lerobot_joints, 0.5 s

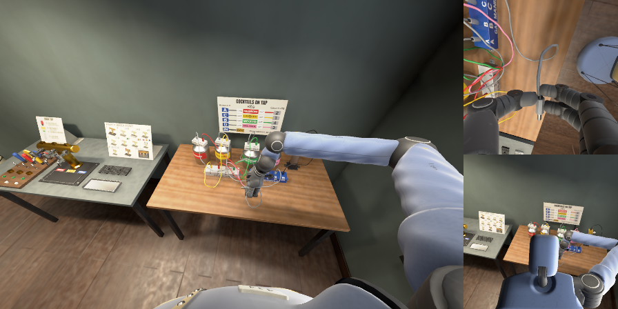R joints 70 47 -88 122 -72 -23 -19, 617 -142 233, 14 20 -97, -99 5 -13, 4, tips 0 -16 158, 15 6 161, -15 15 161. Torso joints 931. Base. Camera 139 -14 970, 72 -5 -70, -8 -100 0
{"j1.pos": 69.5, "j2.pos": 47.3, "j3.pos": -87.6, "j4.pos": 122.3, "j5.pos": -72.0, "j6.pos": -22.9, "j7.pos": -18.8, "grip.pos": 3, "thumb_x.pos": 0.0, "thumb_y.pos": -16.3, "thumb_z.pos": 157.8, "index_x.pos": 15.2, "index_y.pos": 6.1, "index_z.pos": 161.2, "middle_x.pos": -15.2, "middle_y.pos": 15.2, "middle_z.pos": 160.6, "t1.pos": 931.0, "forward.pos": 0.0, "left.pos": 0.0, "turn_left.pos": 0.0}

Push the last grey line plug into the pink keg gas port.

{"j1.pos": 72.6, "j2.pos": 47.7, "j3.pos": -88.6, "j4.pos": 123.6, "j5.pos": -73.3, "j6.pos": -33.5, "j7.pos": -33.9, "grip.pos": 0, "thumb_x.pos": 0.0, "thumb_y.pos": -0.9, "thumb_z.pos": 149.4, "index_x.pos": 15.2, "index_y.pos": -8.4, "index_z.pos": 151.7, "middle_x.pos": -15.2, "middle_y.pos": -0.8, "middle_z.pos": 152.6, "t1.pos": 930.9, "forward.pos": 0.0, "left.pos": 0.1, "turn_left.pos": 0.0}
